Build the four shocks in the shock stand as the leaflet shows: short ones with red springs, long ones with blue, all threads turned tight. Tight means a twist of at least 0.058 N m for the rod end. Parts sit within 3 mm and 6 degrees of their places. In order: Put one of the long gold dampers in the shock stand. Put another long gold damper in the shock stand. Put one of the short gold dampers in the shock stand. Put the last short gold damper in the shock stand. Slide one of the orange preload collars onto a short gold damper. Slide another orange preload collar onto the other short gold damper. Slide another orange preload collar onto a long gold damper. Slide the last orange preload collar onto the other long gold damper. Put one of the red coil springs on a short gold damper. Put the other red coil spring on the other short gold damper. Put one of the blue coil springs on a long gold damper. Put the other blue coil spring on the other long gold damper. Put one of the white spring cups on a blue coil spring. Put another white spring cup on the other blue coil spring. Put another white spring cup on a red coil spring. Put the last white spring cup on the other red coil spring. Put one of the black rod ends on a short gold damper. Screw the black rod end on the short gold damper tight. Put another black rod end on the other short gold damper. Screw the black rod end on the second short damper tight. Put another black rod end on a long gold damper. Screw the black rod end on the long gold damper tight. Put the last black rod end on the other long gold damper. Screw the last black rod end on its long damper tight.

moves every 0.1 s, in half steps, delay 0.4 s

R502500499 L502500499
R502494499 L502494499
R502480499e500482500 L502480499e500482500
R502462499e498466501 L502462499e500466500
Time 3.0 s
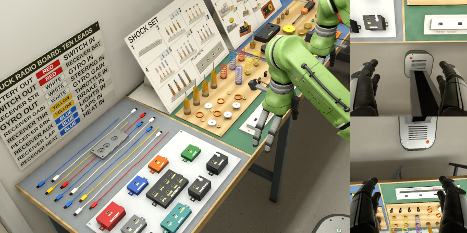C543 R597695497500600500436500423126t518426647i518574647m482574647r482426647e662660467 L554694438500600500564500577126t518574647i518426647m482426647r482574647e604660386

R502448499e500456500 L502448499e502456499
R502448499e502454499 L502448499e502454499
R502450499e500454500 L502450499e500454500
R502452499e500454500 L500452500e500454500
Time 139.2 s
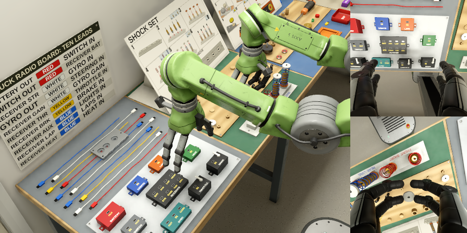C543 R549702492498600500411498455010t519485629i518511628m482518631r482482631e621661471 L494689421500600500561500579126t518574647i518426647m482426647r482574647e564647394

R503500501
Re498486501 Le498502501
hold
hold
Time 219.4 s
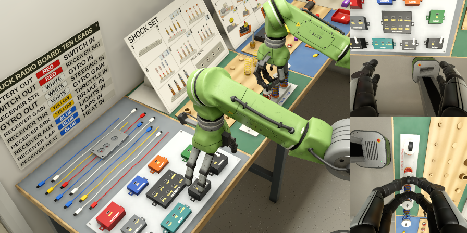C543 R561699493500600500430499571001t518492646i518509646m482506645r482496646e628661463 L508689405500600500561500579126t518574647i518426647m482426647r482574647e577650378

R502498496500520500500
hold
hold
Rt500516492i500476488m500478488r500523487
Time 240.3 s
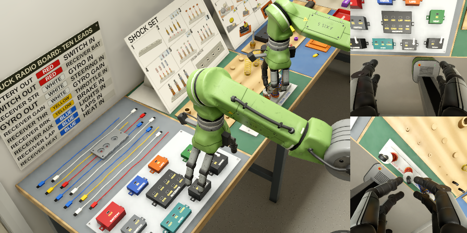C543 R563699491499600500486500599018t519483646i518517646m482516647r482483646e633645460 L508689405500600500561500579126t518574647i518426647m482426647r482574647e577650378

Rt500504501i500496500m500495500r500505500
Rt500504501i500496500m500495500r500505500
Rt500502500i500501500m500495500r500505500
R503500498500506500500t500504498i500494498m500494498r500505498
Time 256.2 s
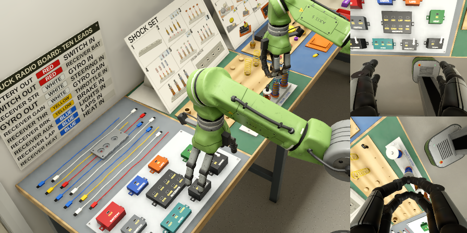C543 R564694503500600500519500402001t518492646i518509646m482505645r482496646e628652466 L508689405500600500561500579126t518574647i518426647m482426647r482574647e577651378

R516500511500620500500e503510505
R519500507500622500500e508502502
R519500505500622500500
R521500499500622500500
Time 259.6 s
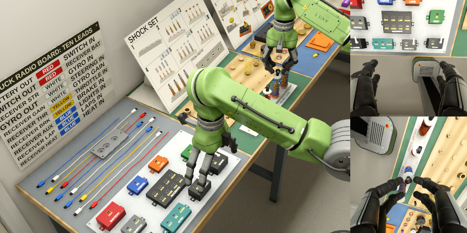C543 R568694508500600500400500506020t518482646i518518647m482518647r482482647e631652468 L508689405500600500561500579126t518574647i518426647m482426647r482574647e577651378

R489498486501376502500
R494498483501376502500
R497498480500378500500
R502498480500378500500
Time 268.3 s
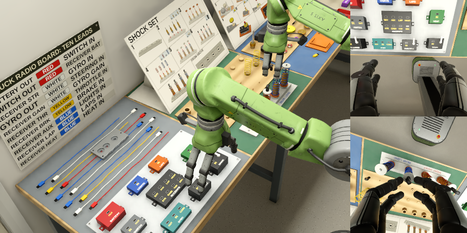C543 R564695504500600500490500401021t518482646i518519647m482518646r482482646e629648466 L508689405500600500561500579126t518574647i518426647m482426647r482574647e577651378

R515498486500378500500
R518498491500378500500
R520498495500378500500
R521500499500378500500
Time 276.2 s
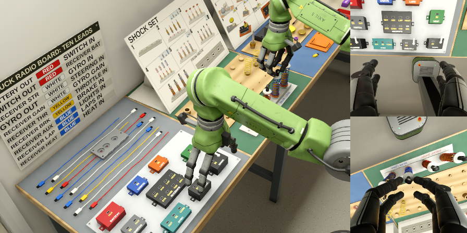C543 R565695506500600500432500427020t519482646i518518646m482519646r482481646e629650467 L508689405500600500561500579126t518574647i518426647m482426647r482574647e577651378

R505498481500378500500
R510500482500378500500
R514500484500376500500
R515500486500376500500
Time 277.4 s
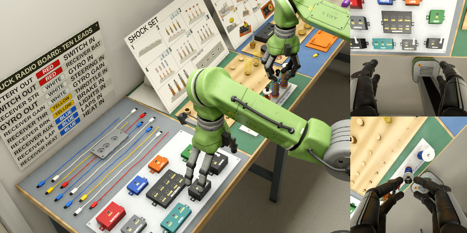C543 R569695499500600500596500528020t519482646i518518646m482519646r482481646e636641462 L508689405500600500561500579126t518574647i518426647m482426647r482574647e577651378

R508498514500392500500e499496505
R506496513500410500500
R505500509500448500500
R504500502500480500500
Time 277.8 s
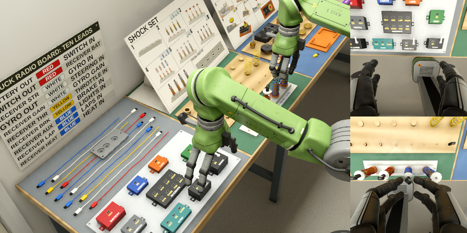C543 R572695501500600500541500591020t519482646i518518646m482519646r482481646e638640462 L509689405500600500561500579126t518574647i518426647m482426647r482574647e577651378

hold
hold
Rt500502500i500498500m500498500r500503500
Rt500504500i500496500m500496500r500505500
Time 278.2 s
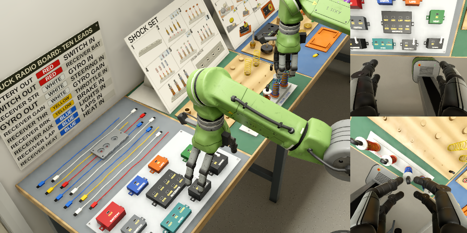C543 R573695504500600500500500600020t519482646i518518646m482519646r482481646e638638463 L508689405500600500561500579126t518574647i518426647m482426647r482574647e577651378

Rm500495500
Rt500504500i500496500m500495500r500505500
R502498499t500504500i500496500m500495500r500505500
Rt500504500i500496500m500495500r500505500
Rt500504500i500496500m500495500r500505500
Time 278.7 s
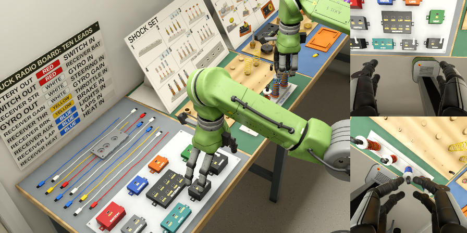C543 R573695503500600500500500600014t519485646i518515646m482515646r482485647e638638463 L508689405500600500561500579126t518574647i518426647m482426647r482574647e577651378

R502498499501506502500t500504500i500496500m500495500r500505500
R501498495501534502500t500499500i500501500m500495500r500505500
R500500488500570500500t500501499i500498499m500499499r500501499
R498500485500598500500t500509496i500487494m500488494r500512494
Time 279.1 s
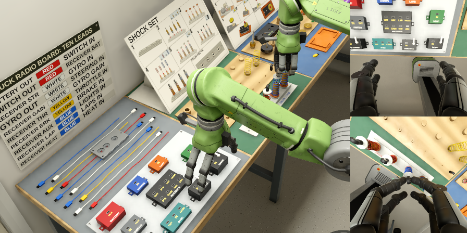C543 R572695503500600500500500600006t519489646i518511646m482510647r482490647e638638463 L508689405500600500561500579126t518574647i518426647m482426647r482574647e577651378

R495500484500614500500t500518491i500475487m500477486r500523486
R491498485500622500500t500522488i500469482m500471481r500529481
R486498488500624500500
R485498490500624500500t500520489m500473483
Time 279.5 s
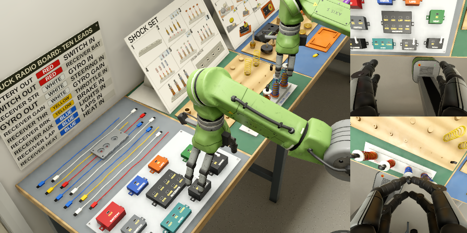C543 R572695502500600500541500591005t518490646i518511646m482507646r482494646e638640462 L509689405500600500561500579126t518574647i518426647m482426647r482574647e577651378

R484498496500624500500
R483498499499622503500
R483498503501622502500
R485498507500622500500
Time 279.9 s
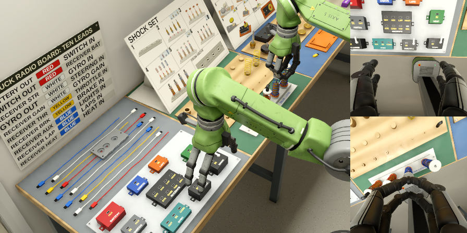C543 R569695499500600500596500528001t519492645i518509645m482505645r482495645e636645462 L508689405500600500561500579126t518574647i518426647m482426647r482574647e577651378

R487498510500622500500
R492498514500624500500
R496498516500624500500
R499498517501624502500
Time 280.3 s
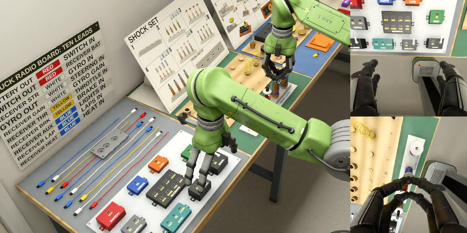C543 R565695500500600500584500445001t519492645i518509645m482505645r482495645e632648464 L508689405500600500561500579126t518574647i518426647m482426647r482574647e577651378

R501500518501624502500
R506500517500622500500
R510498517500622500500
R513498513500622500500
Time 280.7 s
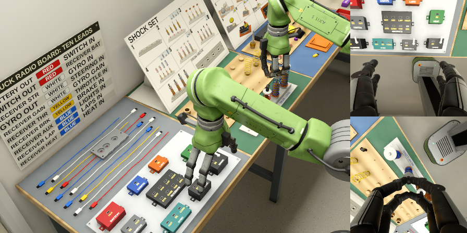C543 R564695503500600500511500401001t519492645i518509645m482505645r482495645e629651466 L508689405500600500561500579126t518574647i518426647m482426647r482574647e577651378

R514498512500624500500
R518498510500624500500
R520498506500622500500e510504501 Le498502501
R521498499501622502500e514498496 Le498504501
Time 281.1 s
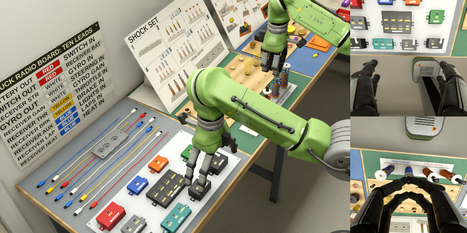C543 R565695506500600500431500427001t519492645i518509645m482505645r482495645e628655468 L508689405500600500561500579126t518574647i518426647m482426647r482574647e577651378

R521500496500624500500
R521500492500624500500
R517498490500624500500
R515498486500622500500
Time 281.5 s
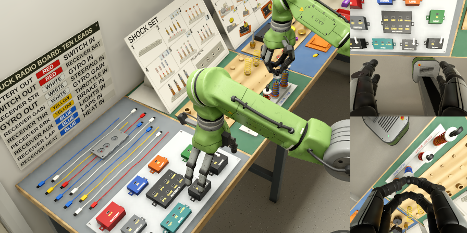C543 R568695508500600500400500506001t519492645i518509645m482505645r482495645e630656468 L508689405500600500561500579126t518574647i518426647m482426647r482574647e577651378

R511498484498620501500
R508500483500608500500
R506500487500588500500
R504498491500552500500
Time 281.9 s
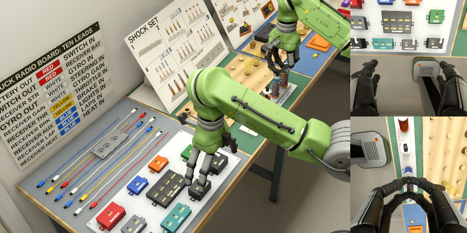C543 R572695506500600500441500580001t519492645i518509645m482505645r482495645e632660467 L509689405500600500561500579126t518574647i518426647m482426647r482574647e577651378

hold
hold
hold
R502498499500500500500t500511495i500485493m500485493r500515493
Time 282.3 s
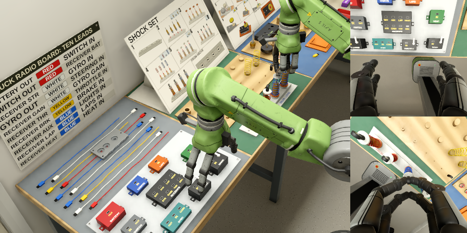C543 R573695503500600500498500600001t519492645i518509645m482505645r482495645e634661465 L509689405500600500561500579126t518574647i518426647m482426647r482574647e577651378

Rt500501500i500499500m500499500r500501500
Rt500499500i500501500m500501500r500499500
R503500501500494500500t500498500i500501500m500501500r500499500
R501500506500466500500t500498499i500501499m500501499r500499499
R499498510500430500500t500498499i500502499m500502499r500498499
R497498514500402500500t500493500i500508500m500509500r500491500
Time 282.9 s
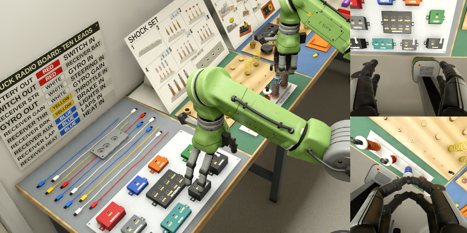C543 R572695503500600500499500600004t519491646i518510646m482506646r482494646e633660465 L508689405500600500561500579126t518574647i518426647m482426647r482574647e577651378

R495498515500386500500i500507501m500509501r500490501
R492498514500378500500t500495501i500505501m500508501
R488498512501376502500m500505501r500495501
R485498507501378502500
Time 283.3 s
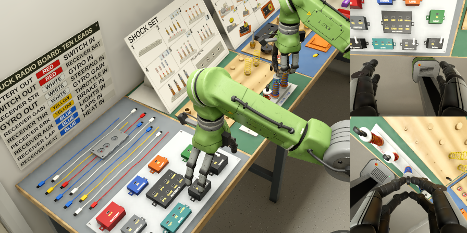C543 R572695505500600500467500594008t519488645i518512645m482508645r482492645e633659466 L508689405500600500561500579126t518574647i518426647m482426647r482574647e577651378

R485498502500378500500
R483498499500378500500
R484498496500376500500
R486498492500376500500
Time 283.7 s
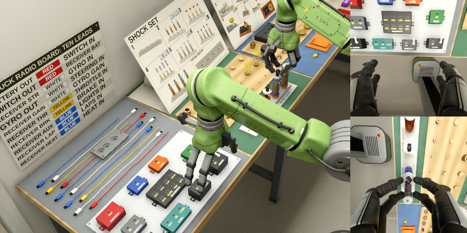C543 R569695508500600500407500537020t519482646i518518646m482517646r482483646e631655467 L508689405500600500561500579126t518574647i518426647m482426647r482574647e577651378

R488498488500378500500
R491500485501378502500
R494500483501378502500
R497498480500376500500
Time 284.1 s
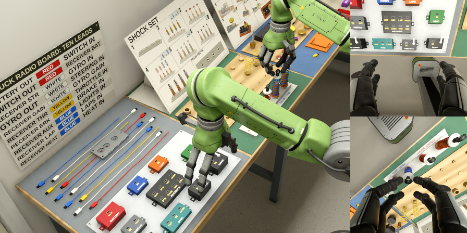C543 R566695507500600500412500453020t519482646i518518646m482518646r482482646e629651468 L508689405500600500561500579126t518574647i518426647m482426647r482574647e577651378

R502498480500378500500
R505498481500378500500
R510500482500378500500
R514498484500376500500
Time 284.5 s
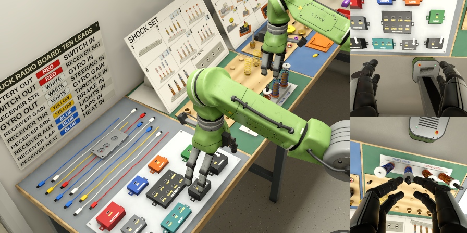C543 R564695504500600500479500402020t519482646i518518646m482518646r482482646e629648466 L508689405500600500561500579126t518574647i518426647m482426647r482574647e577651378

R516498488500376500500
R517498490500378500500
R519500493500378500500
R521500496500376500500
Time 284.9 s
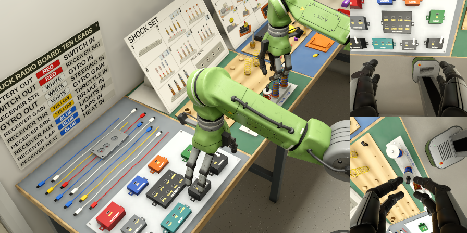C543 R564695501500600500561500421020t519482646i518518646m482518646r482482646e632646464 L508689405500600500561500579126t518574647i518426647m482426647r482574647e577651378

R520500502500376500500
R520498506500376500500
R518498510500378500500
R516498514500378500500e507494503
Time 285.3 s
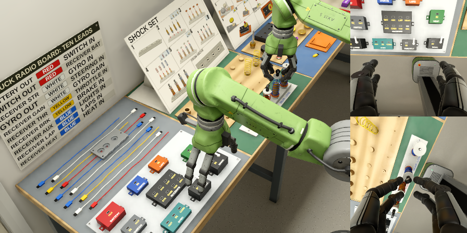C543 R568695499500600500600500496020t519482646i518518646m482518646r482482646e635643462 L508689405500600500561500579126t518574647i518426647m482426647r482574647e577651378

R513500513500380500500e503502505
R508498514500392500500
R506498513500412500500
R503498510500448500500
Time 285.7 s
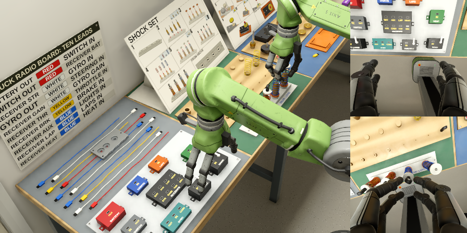C543 R571695500500600500567500574020t519482646i518518646m482518646r482482646e638640462 L508689405500600500561500579126t518574647i518426647m482426647r482574647e577651378

R504500502500480500500
R502498499501496502500
hold
hold
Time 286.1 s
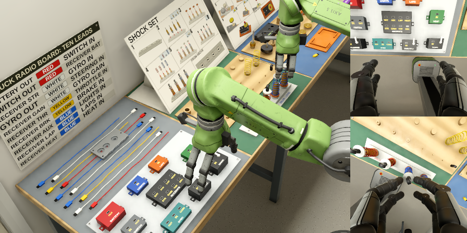C543 R573695503500600500504500600020t519482646i518518646m482518646r482482646e638639463 L508689405500600500561500579126t518574647i518426647m482426647r482574647e577651378

Rt500502500i500498500m500498500r500502500
Rt500505500i500496500m500496500r500505500
Ri500496500m500496500
Rt500504500i500496500m500496500r500505500
